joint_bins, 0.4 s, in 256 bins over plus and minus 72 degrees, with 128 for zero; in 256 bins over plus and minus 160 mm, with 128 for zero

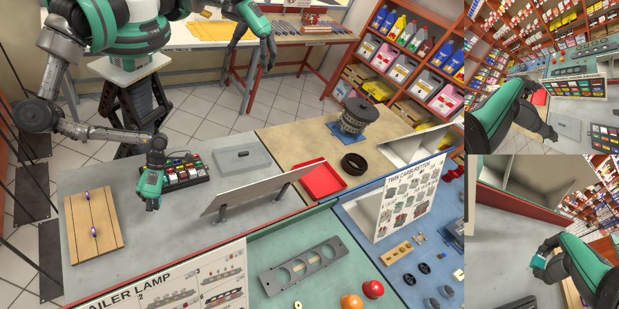R joints 6 49 -30 108 8 -94 100, 394 -361 89, -1 -1 -100, 39 -92 1, 23, tips 15 25 124, 24 62 126, 6 64 125, -10 42 56, -22 42 51. L joints 97 0 -59 76 52 -108 61, 490 -84 554, 0 0 -100, -100 0 0, 96, tips 15 12 123, 21 -106 124, 4 -106 125, -13 -107 122, -28 -104 102. Torso joints 441. Base. Camera 710 -684 871, -20 64 -74, 86 48 19

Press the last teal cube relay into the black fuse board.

127 121 122 115 119 141 129 21 128 128 128 128 128 128 128 128 128 128 128 128 128 128 128 128 128 128 128 128 128 128 255 128 128 128 128 128 128 128 128 128 128 128 128 128 128 128 128 128 128 128
